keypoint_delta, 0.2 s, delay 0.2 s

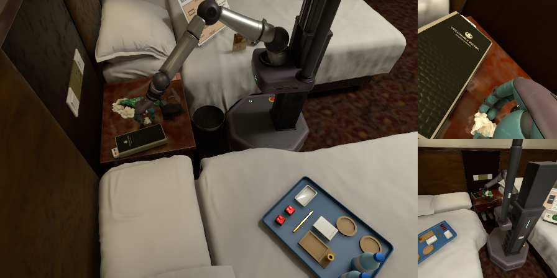R -319 971 835, 0 100 0, -92 0 -39, 28, tips 15 24 124, 24 67 126, 6 66 125, -10 41 66, -22 39 60. Base. Camera 1546, -1 80 59, 100 1 0

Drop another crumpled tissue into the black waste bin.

R500500500487500495513500505t500506500i500491500m500492500r500500500l500500500
